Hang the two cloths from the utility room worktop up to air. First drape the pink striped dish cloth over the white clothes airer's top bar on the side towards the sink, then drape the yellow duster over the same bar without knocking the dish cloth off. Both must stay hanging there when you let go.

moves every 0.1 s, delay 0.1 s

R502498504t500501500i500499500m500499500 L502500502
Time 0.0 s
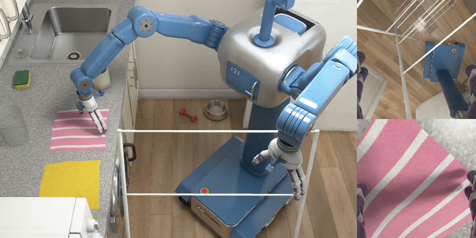C549 R412817525501600499572498430126t500425646i512574647m488574647e475716566 L571734401500600500431500572126t500575645i512426647m488426647e626679468

R502494516500501501500t500512500i500488500m500488500
R510488527499500501500
R515483536497499502500t500511499i500489499m500489499
R517481540497499502500t500507499i500490499m500490499
R516482537498499501500t500506500i500489500m500489500
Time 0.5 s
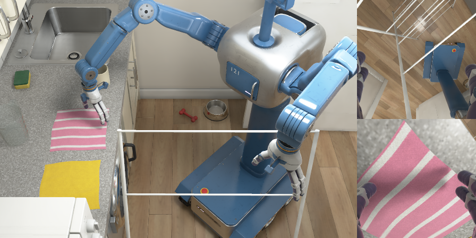C549 R417812537498600494573497431103t500439645i512559647m488559647e476707583 L571734400500600500431500572126t500575645i512426647m488426647e626679468

R513486530499500500500t500506500i500488500m500488500
R508491521500500500500t500506500i500488500m500488500
Rt500507500i500488500m500488500
R503498506t500508500i500488500m500488500
Rt500509500i500495500m500495500
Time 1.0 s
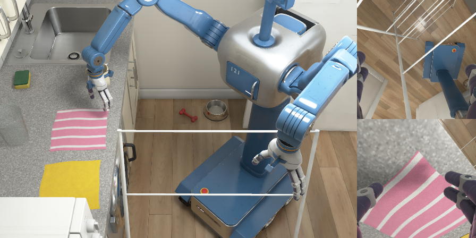C549 R420808545498600493573497432076t500448646i512541647m488541647e478705596 L571734400500600500431500572126t500575645i512426647m488426647e626679468

Rt500509500i500495500m500495500
Rt500509500i500496500m500496500
Rt500509500
R503498505t500502500i500495500m500495500
Rt500513498i500487498m500487498
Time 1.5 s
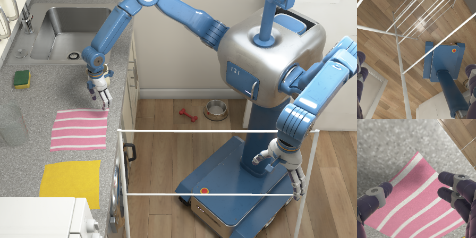C549 R420808545498600493573497432057t500461646i512535647m488535647e478705596 L571734400500600500431500572126t500575645i512426647m488426647e626679468

Rt500506499i500496499m500496499
Rt500516497i500491498m500491498
Rt500497501i500507501m500507501
hold
hold
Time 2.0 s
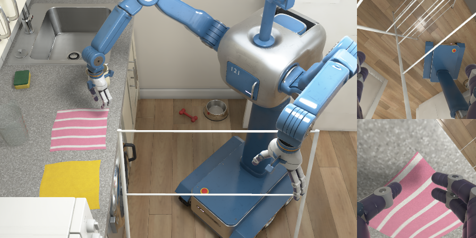C549 R420808545498600493573497432047t500468645i512532646m488532646e478705596 L571734400500600500431500572126t500575645i512426647m488426647e626679468

hold
R501504504500501500500
R497515502500503500500
R494523500500504500500
R494523499500504500500
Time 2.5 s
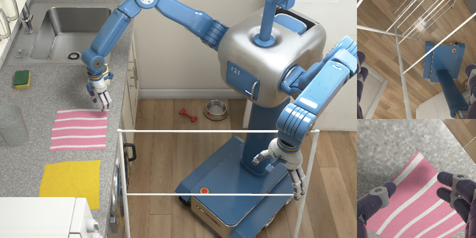C549 R418814544498600493571496430053t500464646i512535647m488535647e476708592 L572734400500600500431500572126t500575645i512426647m488426647e626679468

R496520500500504501500
R498516501500503501500
R499512503
R501508503500501500500
R502507504
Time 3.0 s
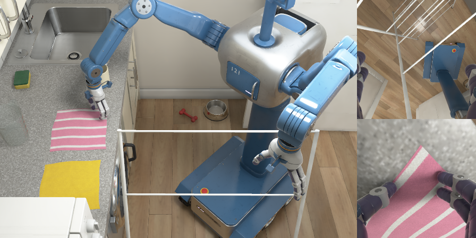C549 R416821542496600493569497427053t500464645i512535646m488535647e474712586 L572733401500600500431500572126t500575645i512426647m488426647e626679468

R501505505
R501503505
Rt500499501
hold
hold
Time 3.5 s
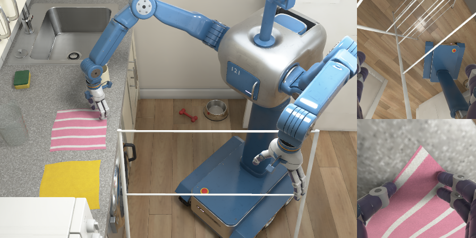C549 R416821542496600493568497427053t500465645i512535646m488535647e474712586 L572734400500600500431500572126t500575645i512426647m488426647e626679468

Rt500504500i500495500m500495500
R502502505
Rt500505500m500495500
Ri500495500m500495500
R503501505t500504500m500495500
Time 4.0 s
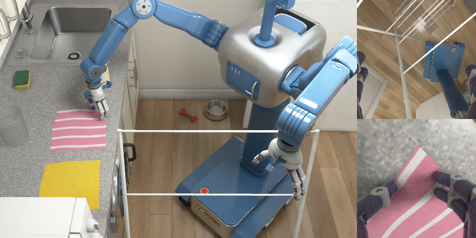C549 R416821542496600493568497427046t500467645i512531646m488530647e474712586 L572734400500600500431500572126t500575645i512426647m488426647e626679468

Rt500500501i500496500m500495500
Rt500499500i500496500m500495500
Ri500496500m500495500
Ri500496500m500495500
Ri500496500m500495500
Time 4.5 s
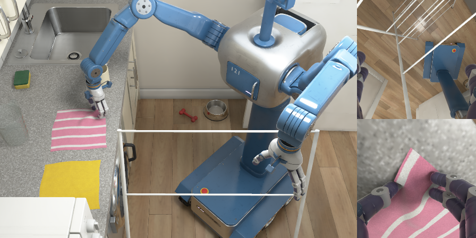C549 R416821542497600493568497427039t500467645i512525646m488523647e474712587 L572734400500600500431500572126t500575645i512426647m488426647e626679468

Ri500496500m500495500
Ri500496500m500495500
Ri500501501m500495500
R502502505m500495500
Rm500495500
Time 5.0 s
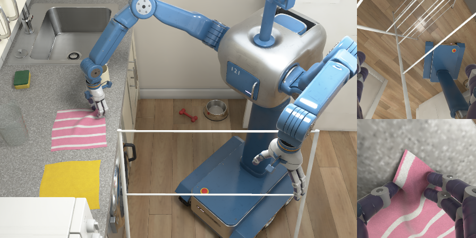C549 R416821542497600493568497427034t500467645i512522646m488516647e474712587 L572734400500600500431500572126t500575645i512426647m488426647e626679468

R502501505m500495500
Rm500495500
Ri500502500m500495500
Rm500495500
Rm500495500
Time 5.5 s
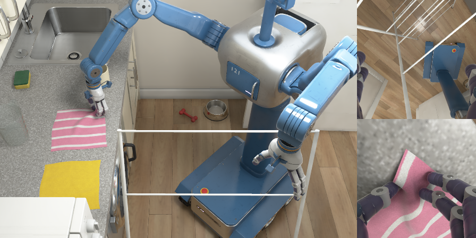C549 R416821542497600493568497427031t500467645i512523646m488509647e474712587 L572734400500600500431500572126t500575645i512426647m488426647e626679468

Rm500495500
Rm500495500
Rm500494500
Rt500505500i500497500m500496498
Rt500518496i500487496m500488493
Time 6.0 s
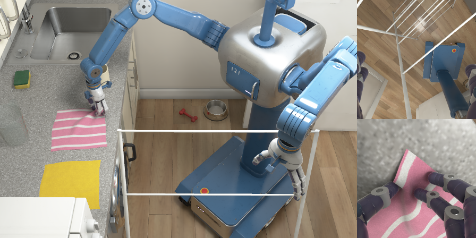C549 R416821542497600493568497427028t500467645i512523646m488502647e474712586 L572734400500600500431500572126t500575645i512426647m488426647e626679468

Rt500531489i500477492m500480487
R503501505t500532487i500476490m500479487
Rt500523490i500481493m500482491
Rt500522490
Rt500523489i500495500m500481490
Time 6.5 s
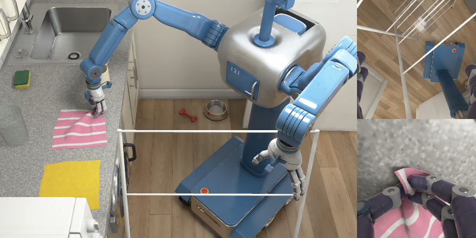C549 R416821542497600493568496427000t500484642i512497637m488495643e474712587 L571734400500600500431500572126t500575645i512426647m488426647e626679468

R502499504t500524488i500496499m500481489
Ri500495499
Rt500525487i500495498
hold
R501494504i500495498 L500497504500501501500t500490500i500511500m500511500
R499481502499501499500 L495493508501504504500t500488500i500512500m500512500
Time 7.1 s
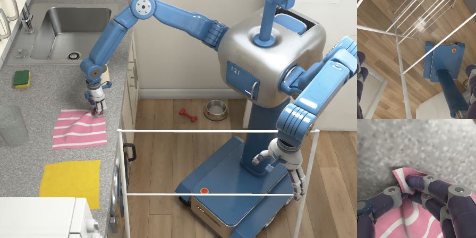C549 R416821542497600493568496427000t500484643i512496639m488495644e474712587 L572734400500600500431500572126t500575645i512426647m488426647e626679468

R497467500497501498500i500494497m500481488 L491488512501507507500t500489500i500511500m500511500
R496457499496501497500t500525486 L488485515502510509500t500492499i500510499m500510499
R496451498496501497500 L486483517502512510500t500493500i500511500m500511500
R495447497496501497500 L484482517502512511500t500494500i500511500m500511500
R495445495495501497500 L482481517502513511500t500494500i500512500m500512500
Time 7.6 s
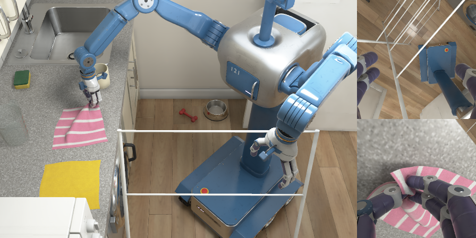C549 R413802540501599486567489427000t500485643i512496639m488495644e477706590 L564727407487599504445489583096t500559646i512445647m488445647e626677472

R498446494495500497500 L482481517502513511500t500493500i500512500m500512500
R503448492495500497500 L483481518503513512500t500492500i500510500m500510500
R509449489495500497500 L483481518503513512500t500492500i500505500m500505500
R514450486495500496500 L483481518502513512500t500491500i500503500m500503500
R519453483495500495500 L483482518502512512500t500492500
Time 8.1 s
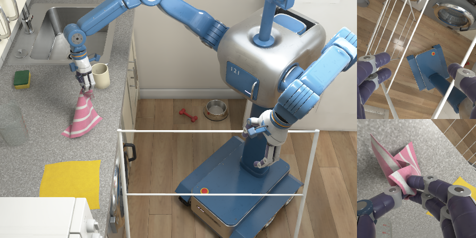C549 R413774533506597477567479429000t500485643i512496639m488495644e483698589 L553717416469594513470477593073t500548646i512459647m488459647e625676475

R524456481495500494500 L482482518502512513500t500496500i500507500m500507500
R528461480495499494500 L482483518501512513500t500500499i500501500m500501500
R532463478495499494500 L482484518501512513500t500493499i500505499m500505499
R534467478495499493500 L482486519501512512500t500498500i500497500m500497500
R536469477495499493500 L480488520501512513500
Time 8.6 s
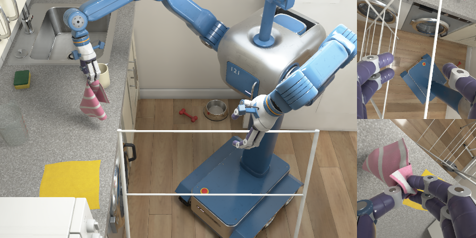C549 R427752520516594469566466433000t500485643i512496639m488495644e491690584 L542707425453585524497472596060t500541645i512463646m488463646e623675477

R536470476495498493500 L479491520500511513500
R537470475495498493500 L478492521500511514500
R537471476495499493500 L478494521500511514500
R538470475495499493500 L477496522500511514500
R537470475495498494500 L478499521500511514500
